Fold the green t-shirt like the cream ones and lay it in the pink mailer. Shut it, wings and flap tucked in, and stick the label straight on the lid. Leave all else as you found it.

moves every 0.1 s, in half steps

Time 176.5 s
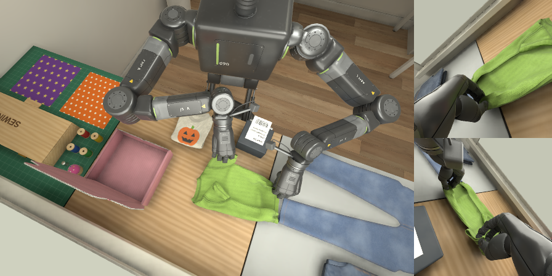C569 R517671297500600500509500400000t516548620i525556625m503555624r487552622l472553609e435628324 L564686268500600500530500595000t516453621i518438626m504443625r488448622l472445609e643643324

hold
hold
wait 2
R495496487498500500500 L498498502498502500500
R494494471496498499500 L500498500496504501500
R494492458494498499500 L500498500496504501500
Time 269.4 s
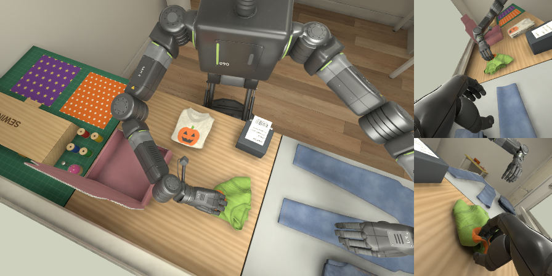C569 R506689257528596493593471477032t513519624i521566625m504567625r487567621l473569609e432644330 L601654233486599501599514497047t515484625i521423626m504422625r487422622l473420610e626622303

R489490506502502510500t502496500i500511500m500511500r500511500l500511500
R491478506502502510500t501496500i500510500
R493462506502502510500
R493452506502502510500
R495450507502502510500
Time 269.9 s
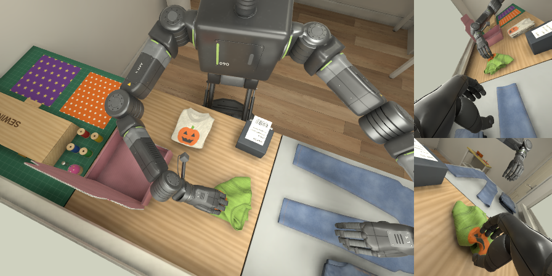C569 R503682258519598494595481475046t515516624i521577625m504578625r487578621l473580609e430638330 L602654233486599501599514497047t515484625i521423626m504422625r487422622l473420610e626622303

R498448513504502509500
R506446521504504507500t500502500r500499500l500499500e489458496
R510442527501504506500t500501500i500499500m500499500e485456499
R510442529501504506500i500501500m501500500
R510442527501504506500t500504500i500498500m500499500
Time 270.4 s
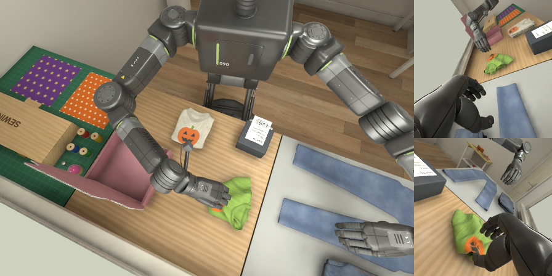C569 R505669263512599496595487472045t515517624i521577625m504577625r487577621l472579609e427628329 L602654233486599501599514497047t515484625i521423626m504422625r487422622l473420610e626622303

R510446527501502506500t500501500i500499500m500499500
R506464519501502504500t500504500i500498500
Rt500498500
R498496502
hold
